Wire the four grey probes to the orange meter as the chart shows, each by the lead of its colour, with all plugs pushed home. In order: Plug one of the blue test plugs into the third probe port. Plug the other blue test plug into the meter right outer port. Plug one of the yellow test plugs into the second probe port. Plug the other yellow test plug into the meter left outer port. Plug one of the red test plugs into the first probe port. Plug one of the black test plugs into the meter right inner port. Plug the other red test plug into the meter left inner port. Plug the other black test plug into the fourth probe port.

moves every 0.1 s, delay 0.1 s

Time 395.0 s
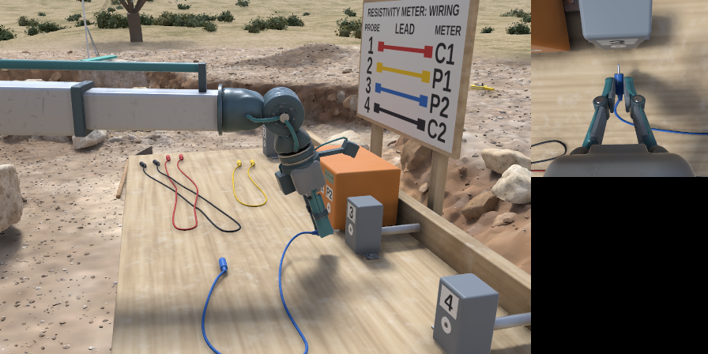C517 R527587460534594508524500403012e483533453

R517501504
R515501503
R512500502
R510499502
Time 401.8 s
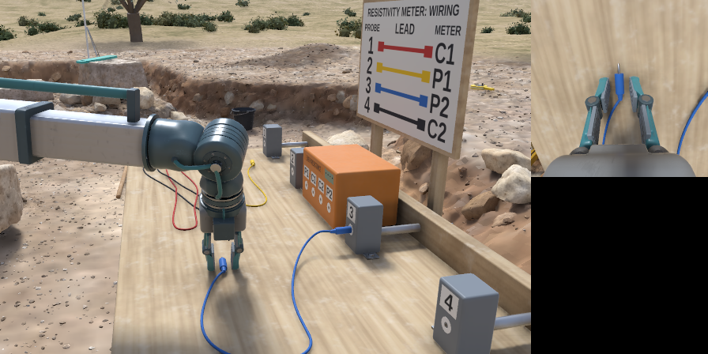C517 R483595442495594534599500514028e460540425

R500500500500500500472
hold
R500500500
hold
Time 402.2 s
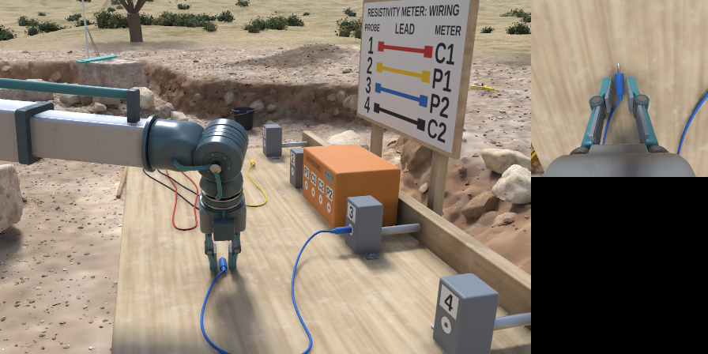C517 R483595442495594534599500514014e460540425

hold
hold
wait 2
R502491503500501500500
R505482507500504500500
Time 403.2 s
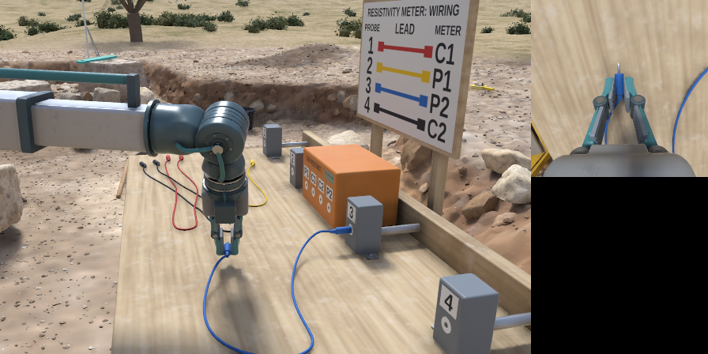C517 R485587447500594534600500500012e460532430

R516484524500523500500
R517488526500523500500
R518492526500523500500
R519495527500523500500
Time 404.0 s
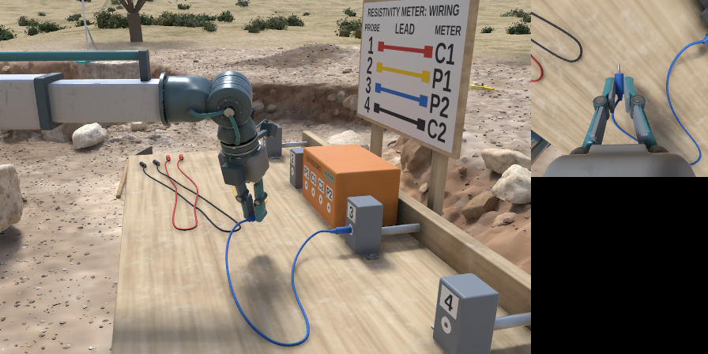C517 R497580465518594529585500447012e462527449

R520502527500523500500
R520503527500523500500
R520503526500523500500
R521504526500522500500
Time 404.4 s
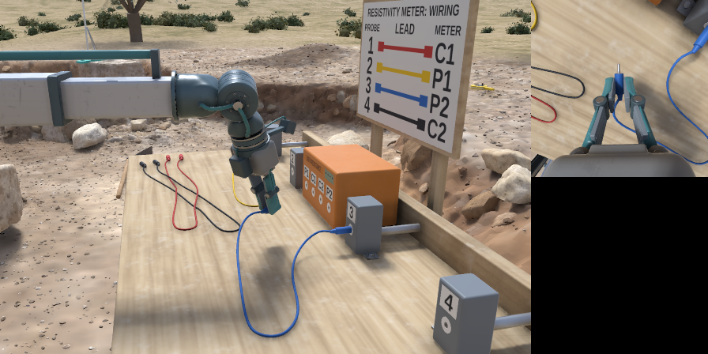C517 R504581474525594523567500425012e465528460

R522505524500523500500
R523507523500523500500
R524509520500523499500
R525510517500522499500
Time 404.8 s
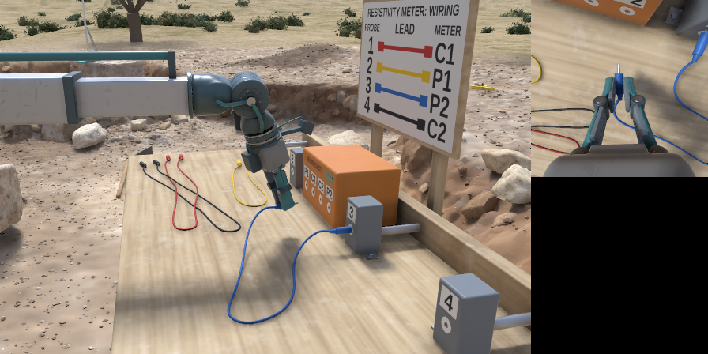C517 R512583483531594515543500410012e470530472

R523510512500517500500
R518509508500512500500
R511506504
hold
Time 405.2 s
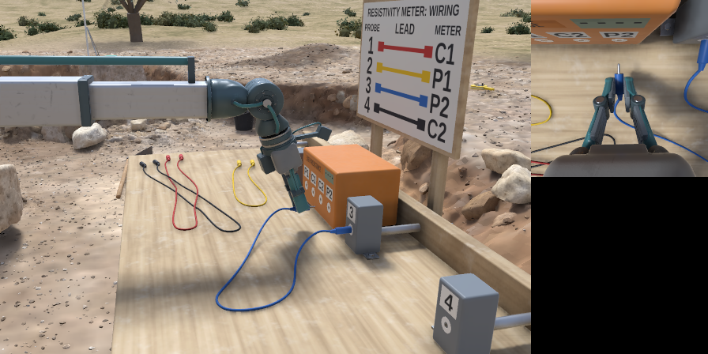C517 R519586487533594508525500403012e476533478

hold
hold
R507500501
R513500502
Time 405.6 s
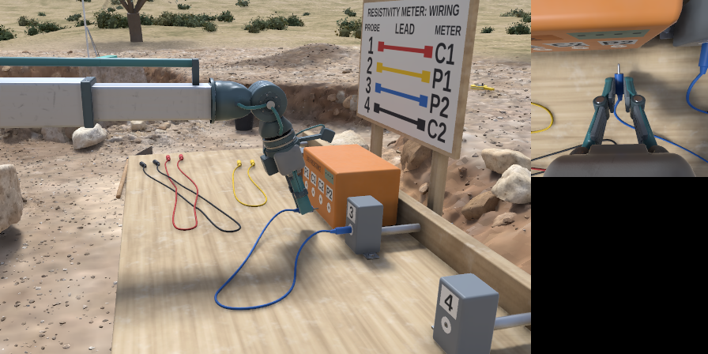C517 R520587488534594508524500403012e476533478

R516500503
R514500503
R512500502
R510500502
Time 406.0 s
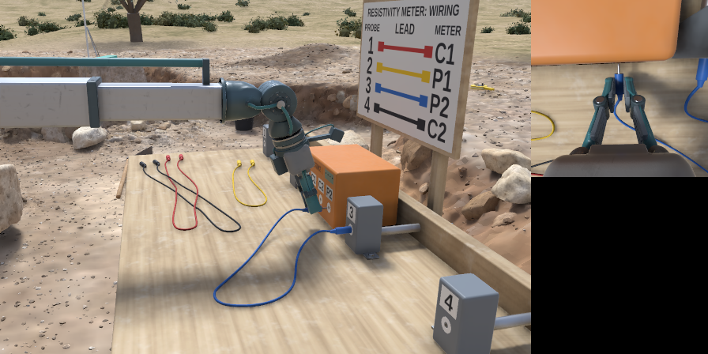C517 R525587489534594508524500403012e482533479

R507500501
hold
R504500501
hold
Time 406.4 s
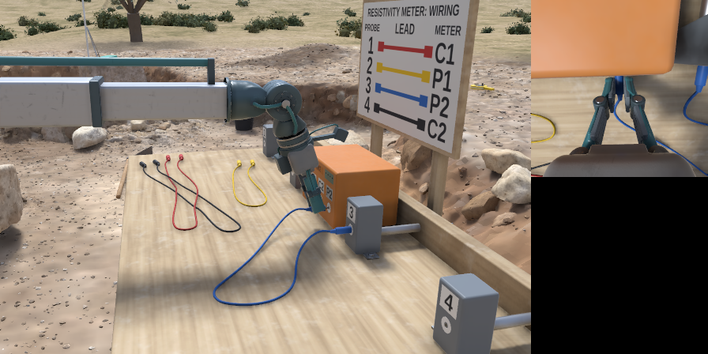C517 R526587489533594508524500403012e483533479

hold
R507500501
R510501502501500498500
R513501503501500497500
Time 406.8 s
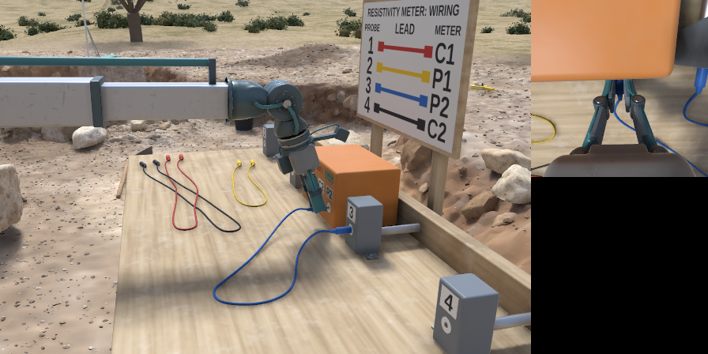C517 R527587489533594508524500403012e484533480

R514501503
R514501503
hold
hold
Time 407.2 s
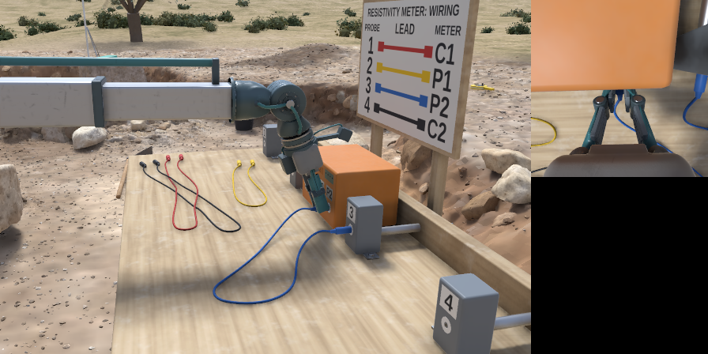C517 R529587489533594508524500403012e486533480

R504500501500500498500
R500500500500500499500
R499500499
R499500499500500500500
hold
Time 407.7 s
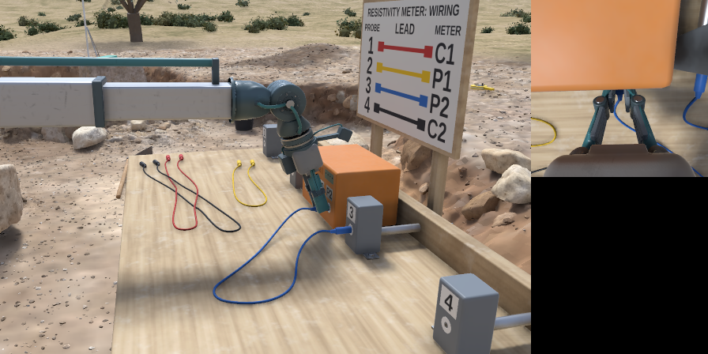C517 R529587490534594508524500403012e485533480

hold
hold
R499500500500500500516
hold
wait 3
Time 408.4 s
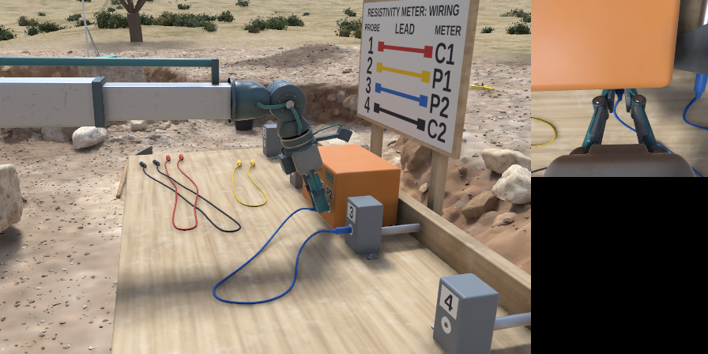C517 R528587489534594508524500403022e485533480

hold
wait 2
R493491501
R486482504500499500500
R479476517500493500500
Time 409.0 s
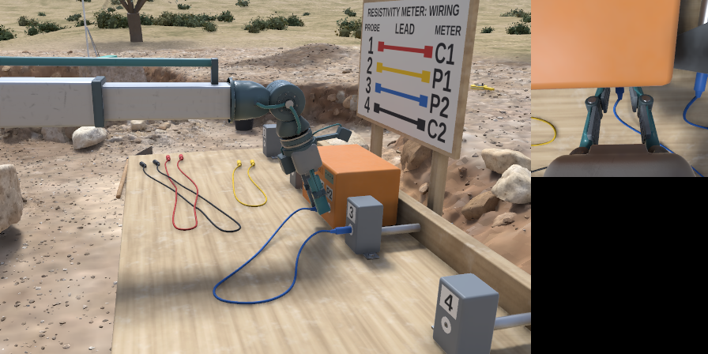C517 R527585490533594508524500403028e483531480

R476478533500486500500
R477485549500480500500
R479490558500477500500
R481495562500477500500
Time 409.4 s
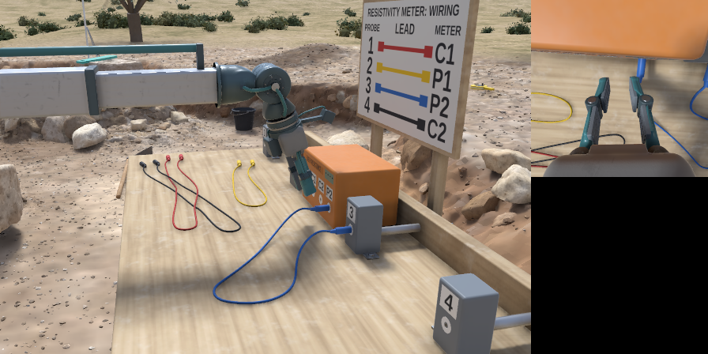C517 R519578501532594514540500408028e476525489

R483498564500476501500
R483500564500476501500
R484500563500476500500
R484500563501476500500
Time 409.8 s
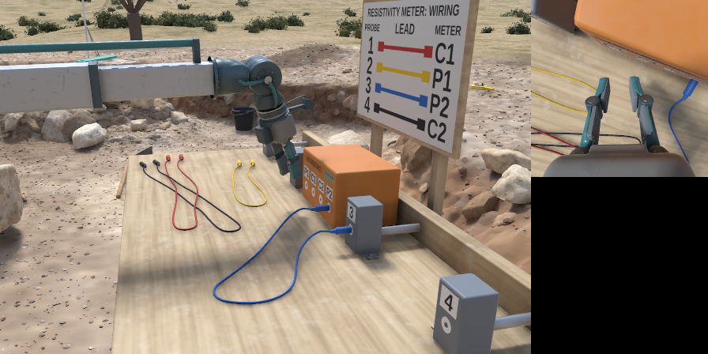C517 R513578523526594522565500424028e474525505

R484500564501476500500
R484500563500476500500
R484500564500476500500
R483500564500476500500
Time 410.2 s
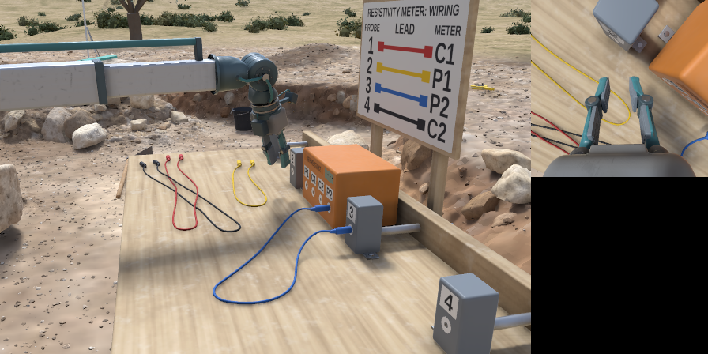C517 R507578546519594528584500446028e473525521

R484500563501476501500
R483501563501476501500
R484502563500476500500
R483504563500476500500
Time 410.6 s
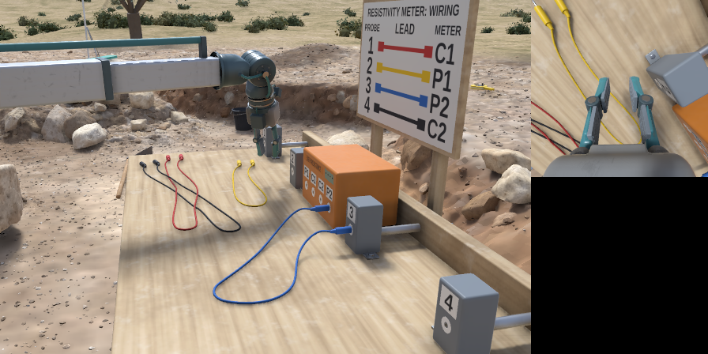C517 R500578568509594533596500472028e473525539

R483507562500477500500
R484511557500478500500
R485513551500480500500
R488513539501485500500
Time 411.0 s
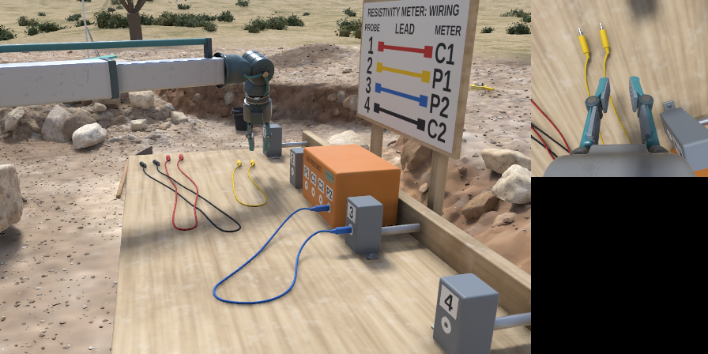C517 R494580589500594534600500500028e473528558

R492511526501491500500
R496507513
hold
R500501501
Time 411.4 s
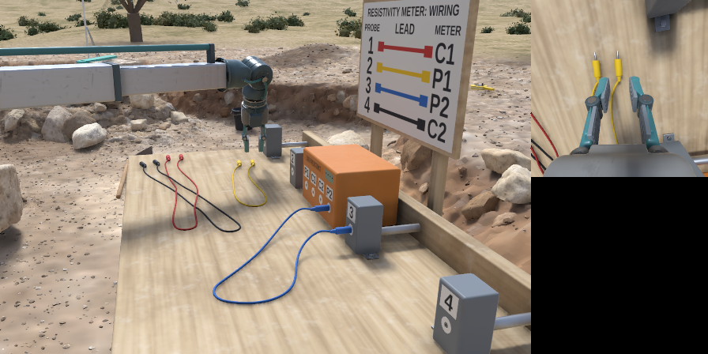C517 R491584598496594534599500511028e473531564

hold
hold
R499509503500499500500
R499517507
R498524510
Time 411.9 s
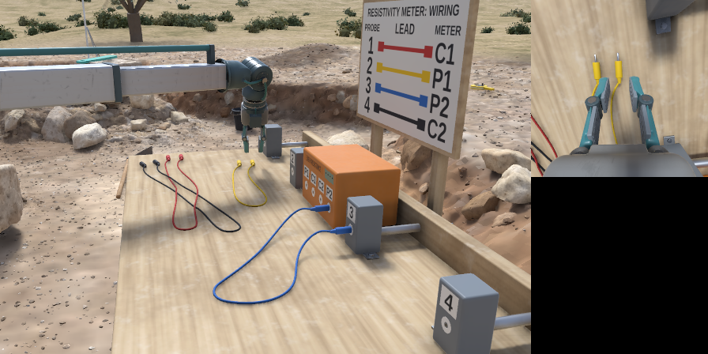C517 R491585598496594534599500511028e473533565

R499524510
R499520507
R499516505
R499509504
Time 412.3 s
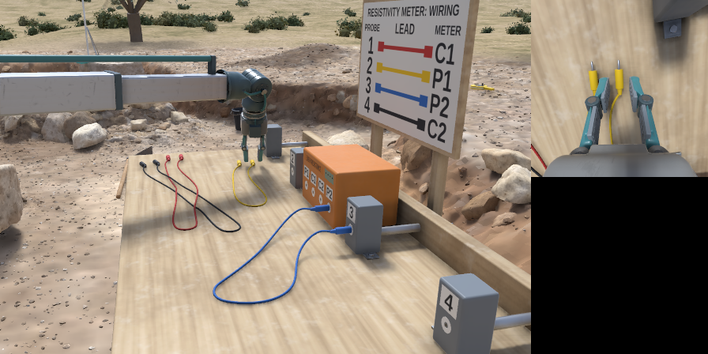C517 R491593601496594534599500512028e473540567

R499505502
R500502501
hold
R500500500500499500472
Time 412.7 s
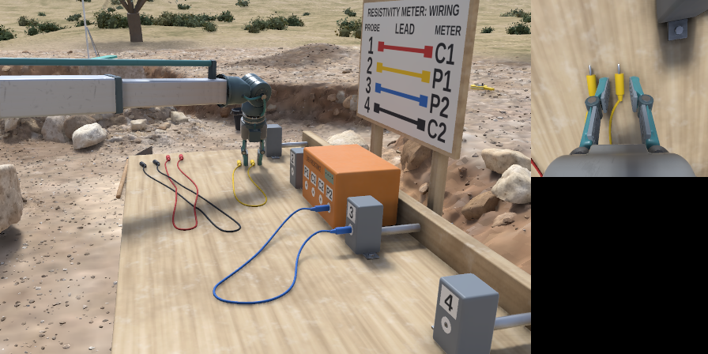C517 R491595602496594534599500512028e473541568

hold
R500500500
hold
hold
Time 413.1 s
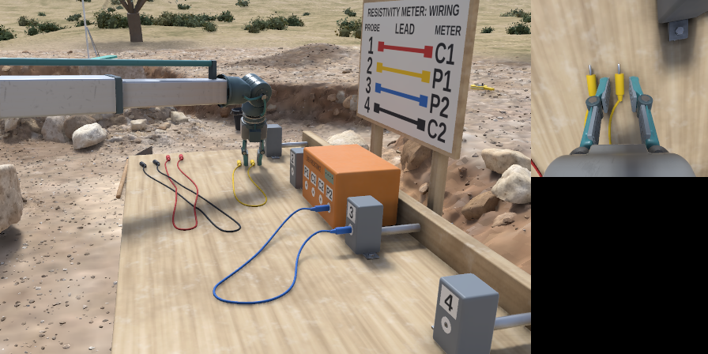C517 R491595602496594534599500512017e473541568

hold
hold
hold
hold
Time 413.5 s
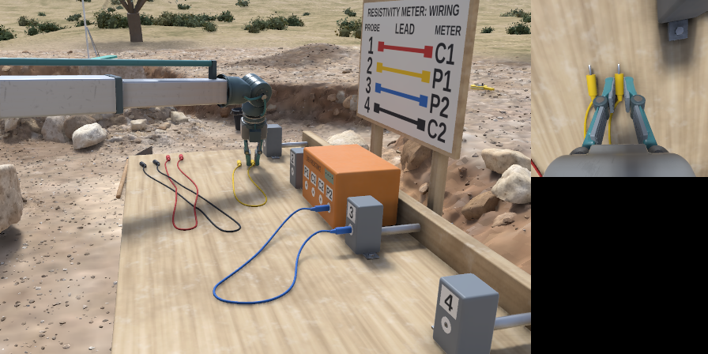C517 R491595602496594534599500512012e473541568

hold
R500491497500502500500
R500482493500505500500
R501475487500511500500
R501474483500517500500
R502478479500521500500
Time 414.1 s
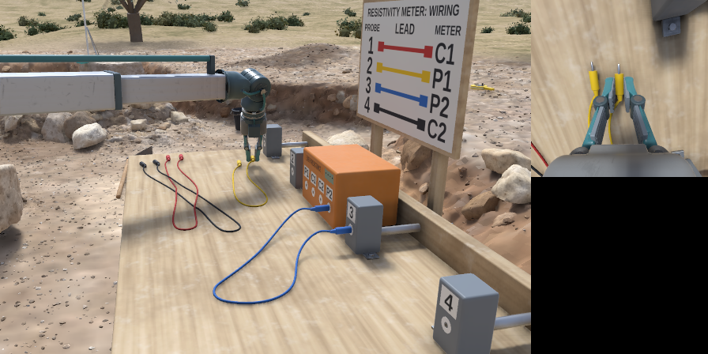C517 R491589599499594534600500504012e471534564

R502481475500522500500
R502484472500522500500
R502487471500523500500
R502491470500523500500
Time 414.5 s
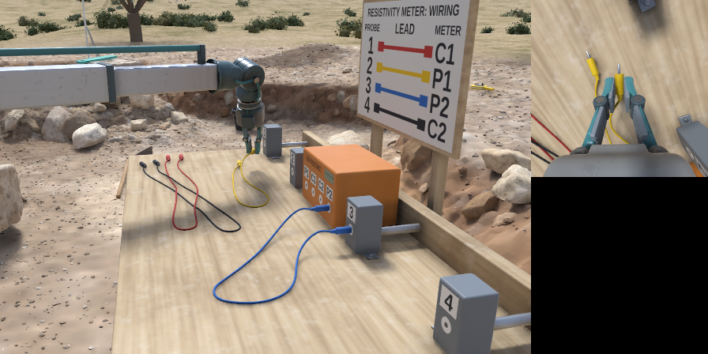C517 R492583591508594534598500478012e466529556

R502494469500523500500
R502496468500522500500
R502498468500522500500
R502499468500522500500
